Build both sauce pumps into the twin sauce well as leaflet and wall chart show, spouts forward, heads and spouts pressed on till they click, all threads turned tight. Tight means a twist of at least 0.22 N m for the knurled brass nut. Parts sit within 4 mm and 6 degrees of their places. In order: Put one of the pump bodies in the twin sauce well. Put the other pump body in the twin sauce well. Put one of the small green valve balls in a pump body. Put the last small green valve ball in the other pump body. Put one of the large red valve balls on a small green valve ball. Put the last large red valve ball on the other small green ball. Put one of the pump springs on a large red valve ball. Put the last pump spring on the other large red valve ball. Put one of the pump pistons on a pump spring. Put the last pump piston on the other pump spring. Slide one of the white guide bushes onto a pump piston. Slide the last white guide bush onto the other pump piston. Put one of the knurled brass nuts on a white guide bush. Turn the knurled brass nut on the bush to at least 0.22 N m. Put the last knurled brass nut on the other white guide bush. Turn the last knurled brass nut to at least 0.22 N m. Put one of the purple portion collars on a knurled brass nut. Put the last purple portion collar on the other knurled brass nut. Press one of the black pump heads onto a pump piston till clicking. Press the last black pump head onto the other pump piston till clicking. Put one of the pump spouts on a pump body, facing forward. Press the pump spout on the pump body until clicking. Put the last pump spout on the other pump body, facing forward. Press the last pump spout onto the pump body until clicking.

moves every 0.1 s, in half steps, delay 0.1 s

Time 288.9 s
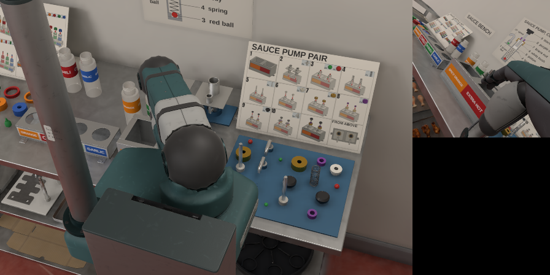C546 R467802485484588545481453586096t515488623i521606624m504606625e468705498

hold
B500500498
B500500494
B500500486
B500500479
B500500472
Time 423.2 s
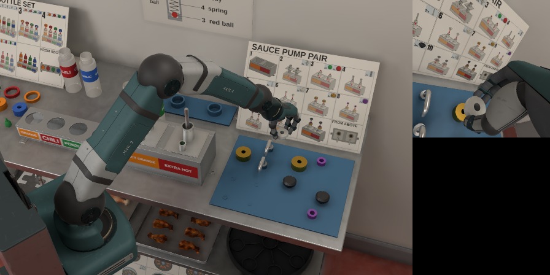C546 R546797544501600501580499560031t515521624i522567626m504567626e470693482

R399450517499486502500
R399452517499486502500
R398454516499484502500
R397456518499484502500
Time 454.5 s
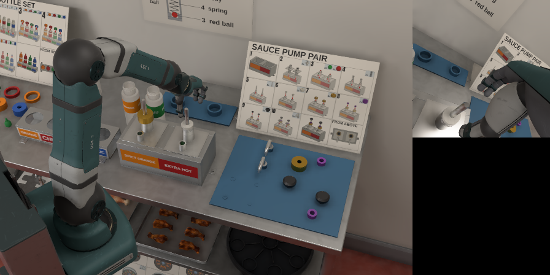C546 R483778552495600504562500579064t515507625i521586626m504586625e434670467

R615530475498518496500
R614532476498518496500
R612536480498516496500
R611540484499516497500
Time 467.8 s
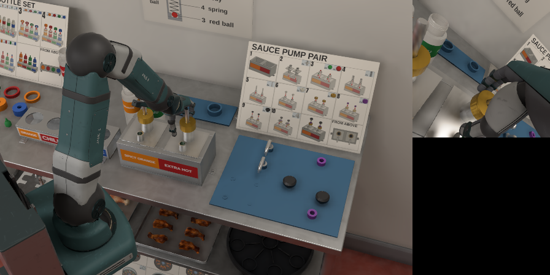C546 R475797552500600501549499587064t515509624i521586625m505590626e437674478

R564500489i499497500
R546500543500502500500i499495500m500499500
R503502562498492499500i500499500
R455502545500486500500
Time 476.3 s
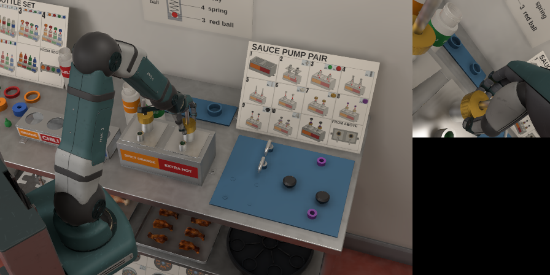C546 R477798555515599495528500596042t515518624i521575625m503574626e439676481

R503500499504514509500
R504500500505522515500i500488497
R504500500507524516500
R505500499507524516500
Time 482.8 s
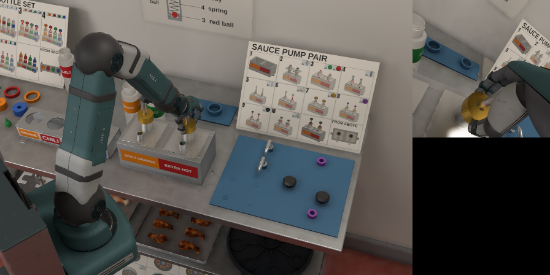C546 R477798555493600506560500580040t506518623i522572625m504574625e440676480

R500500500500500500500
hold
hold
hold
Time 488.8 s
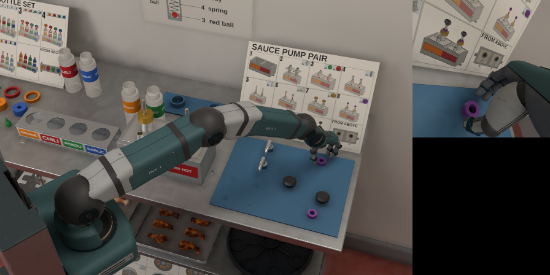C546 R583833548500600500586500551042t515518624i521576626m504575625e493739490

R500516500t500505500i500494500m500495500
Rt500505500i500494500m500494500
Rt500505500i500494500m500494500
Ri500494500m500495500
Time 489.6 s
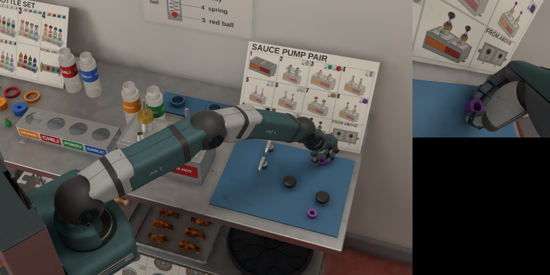C546 R583835548500600500586500551023t515526625i521564626m504563626e493741490

Rt500511498i500492498m500499499
Rt501514498i499492498
Rm500497499
R500496500t501509498m500497499
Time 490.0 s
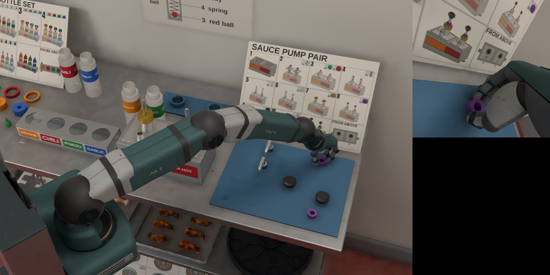C546 R583836548500600500586500551021t515527625i521563626m504563626e493741490

R500484500t501508498i500494498m500498499
R493466500t501507498
R480446502500498500500i500495499
R462434506500496500500t501506499
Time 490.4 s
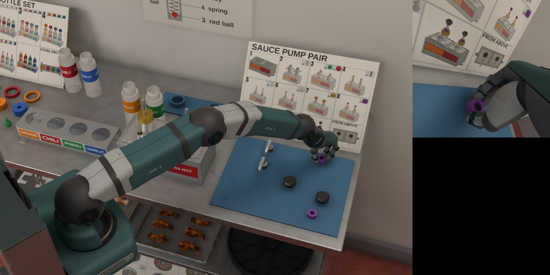C546 R582831548500600500586500551021t515527625i521563626m504563626e493738490

R439428508500494500500
R422426510500492500500t501507499
R411428510499490502500
R406432510499490502500
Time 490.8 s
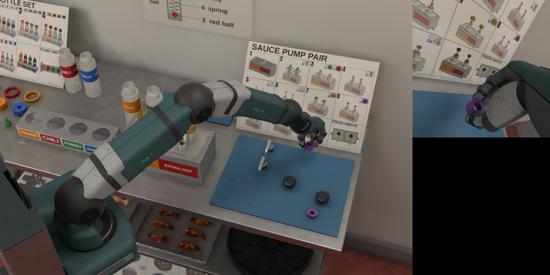C546 R569816550501600501583499555021t515527625i521563626m504563625e486719490

R405436512499490502500
R402440512499488502500
R400442513499488502500
R399446515499488502500
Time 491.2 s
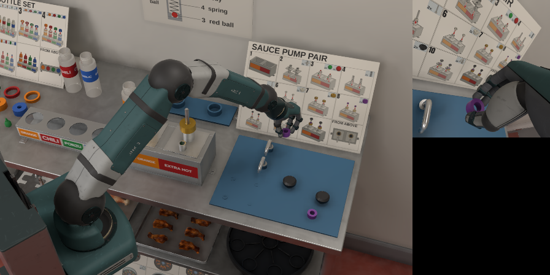C546 R550804552501600500579499562021t515527625i521563626m504563625e475701488

R398446516499486502500
R399448515499486502500
R396448515499486502500
R393450516499484502500
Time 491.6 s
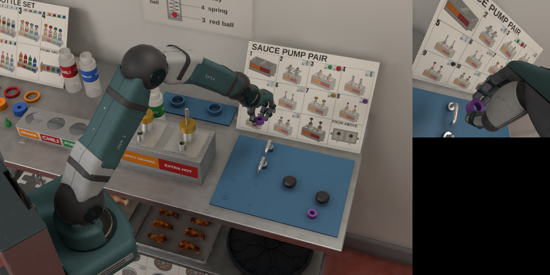C546 R530793555501600501572499569021t515527625i521563626m504563625e462688485

R393454516499484502500
R393456516499482502500
R391456515499482502500
R391458515499480502500
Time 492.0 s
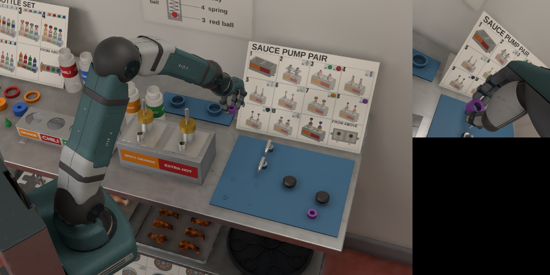C546 R509783558501600501564499577021t515527625i521563626m504563625e449679479

R389460516499480502500
R388462518499480502500
R386464517499478502500
R385466518499478502500
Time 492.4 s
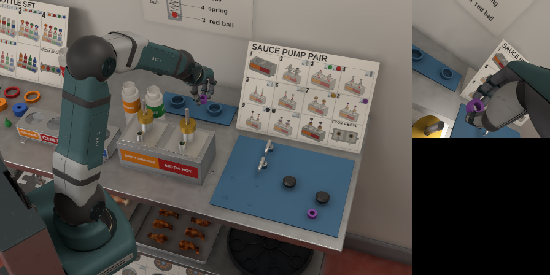C546 R487775560501600500552499585021t515527625i521563626m504563625e438673473

R385470518499476502500
R383476517499476502500
R381484516499476502500
R385494518499476502500
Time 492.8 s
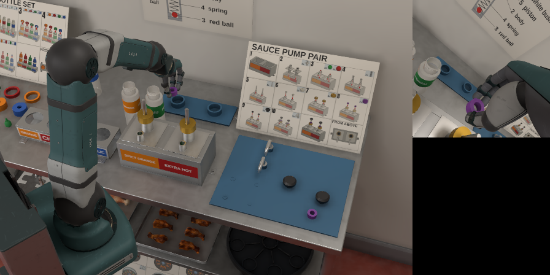C546 R465770563501600500537500593021t515527625i521563626m504563625e429670467

R398512516499478502500
R420526513499482502500
R448536509
R472532504502494501500t500506498m500499499
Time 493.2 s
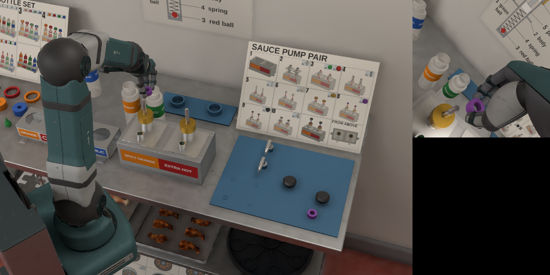C546 R447772566501600500524500597021t515527625i521563626m504563625e426669467

R486520504t500505499
Rm500499500
R497500501
Rt501506499
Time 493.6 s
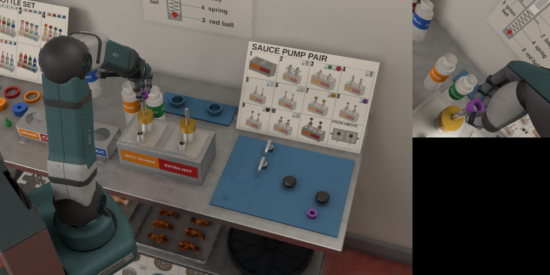C546 R445776567501600500523500597022t515526625i521563626m504563625e426670469

hold
hold
R498504499499502502500
R497510498
R497514498
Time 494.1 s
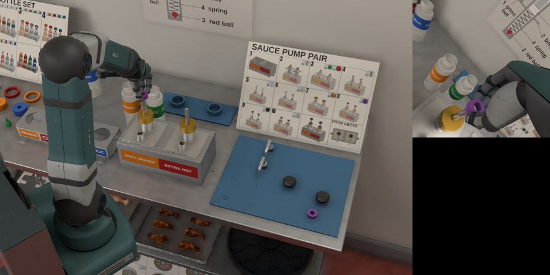C546 R445776567500600500523500597021t515527625i521563626m504563626e426670469

R498514499
R500516500
R500518500
R500530500
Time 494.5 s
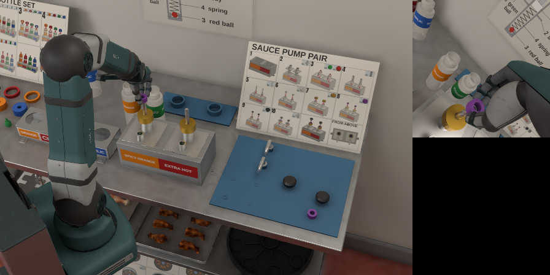C546 R444779567499600500523500597021t515527625i521563626m504563626e426671471

R500542500
R502548501
R502546501
R501536498
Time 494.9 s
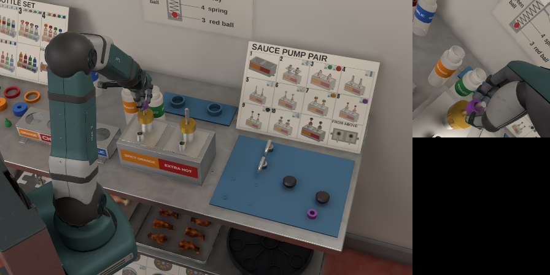C546 R444786567499600500523500597021t515527625i521563626m504563626e427673476

R499526497
R501514498
R500506500
hold
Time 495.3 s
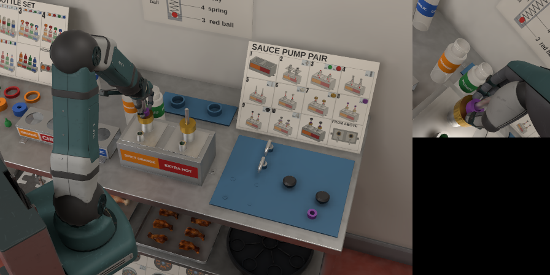C546 R444793566500600500523500597021t515527625i521563626m504563626e428674480

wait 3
Rt501504499i500497499
Rt500501500i500499500m500499500
Rt500498500i500502500m500502500
Rt500496500i500504500m500504500
Rt500492500i500511500m500510500
Rt500490499i500513499m500512499
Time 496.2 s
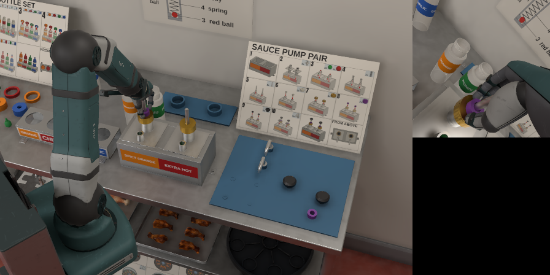C546 R444793567500600500523500597025t515524625i521565626m504565626e428674481

Rt500495499i500509499m500509499
Rt500499500m500504500
Ri499500500
Ri500499500
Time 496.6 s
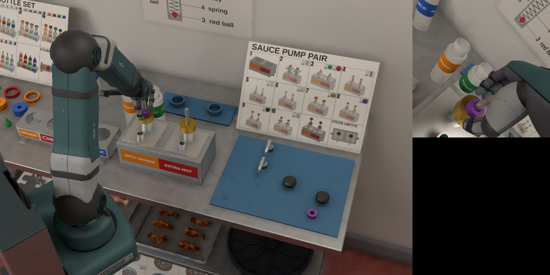C546 R444793567500600500523500597044t515517624i522576625m504576625e428674481

Ri500499500
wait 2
R500476500
R501450498
R511428493500504500500
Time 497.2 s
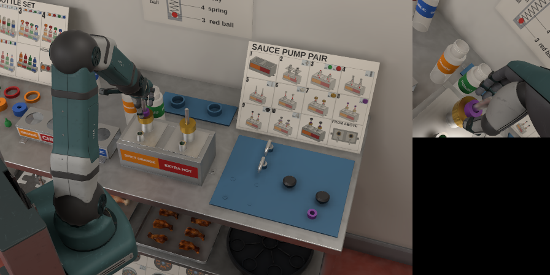C546 R445790567500600500523500597042t515518625i521575625m504576626e428674480

R522420485500506500500
R541428478500512500500
R560442468500516500500
R581464457500522500500
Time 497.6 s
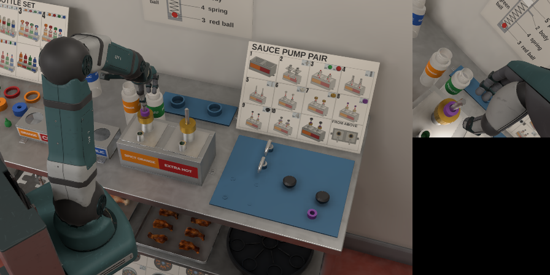C546 R450775563499600501529500596042t515518625i521575625m504576626e426670468

R597480450500524500500
R604496445498526499500
R608506443498528499500
R609518441498530499500
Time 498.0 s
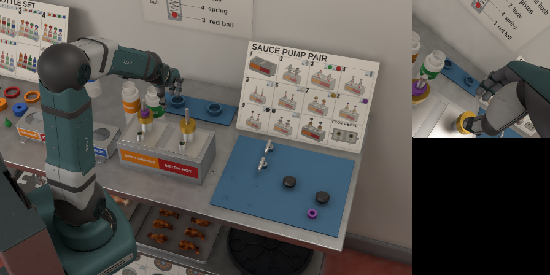C546 R468772553499600500545500589042t515518625i521575625m504576626e427668461

R609524441500528500500
R606530442498528499500
R606532442499528497500
R606536442499526497500
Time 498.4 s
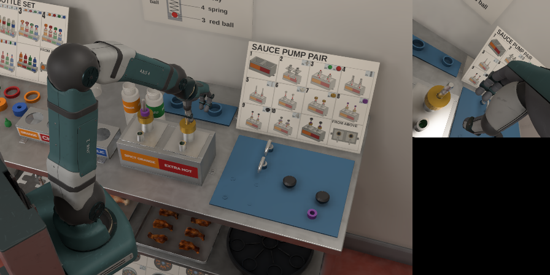C546 R489776542499600500562500578042t515518625i521575625m504576626e431669461

R606538442499526497500
R604542441498526499500
R604544441498526499500
R602546441499524497500
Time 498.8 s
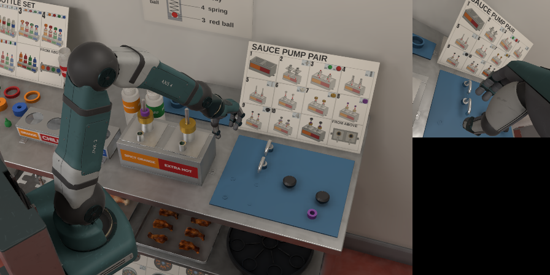C546 R509784531499600500575501566042t515518625i521575625m504576626e440671465

R601548443499522497500
R599550442499522497500
R600552445501522498500
R598554444501520498500
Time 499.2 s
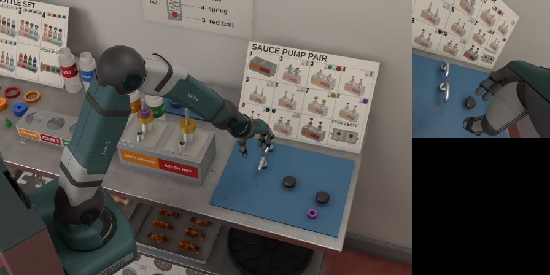C546 R528793520500600500585500553042t515518625i521575625m504576626e453676468

R598556444498518499500
R595558445498518499500
R591560447499516497500
R590564449499516497500
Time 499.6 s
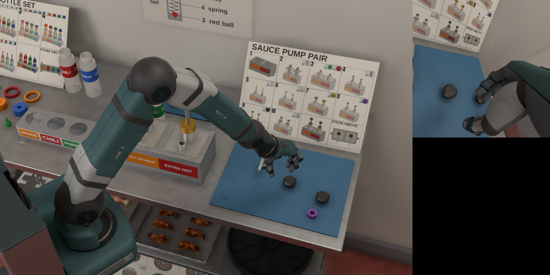C546 R547804509499600500591501541042t515518625i521575625m504576626e467685469

R588566449501514498500
R580568454501514498500
R568564459501510498500
R548558470498506499500
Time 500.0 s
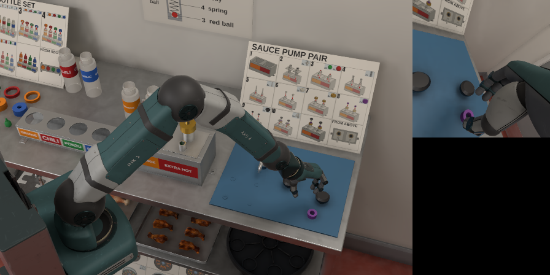C546 R563817500500600500595500532042t515518625i521575625m504576626e481696468

R529546482498504499500
R512526491501502498500
hold
R501502498
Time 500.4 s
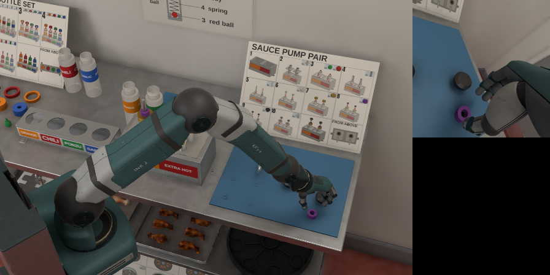C546 R569825497500600500595500530042t515518625i521575625m504576626e488705468

hold
R501504498
R499522497
R498542499
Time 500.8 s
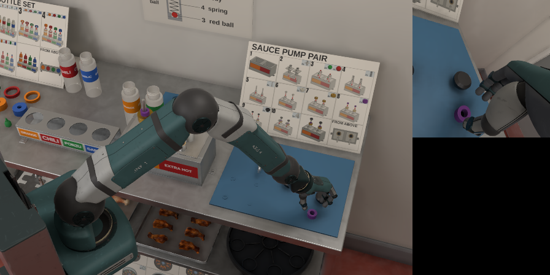C546 R569826496500600500596500530042t515518625i521575625m504576626e488705468

R500546500
R500536500t500506500i500495500m500494500
R498524499
R500516500t500506500i500495500m500494500
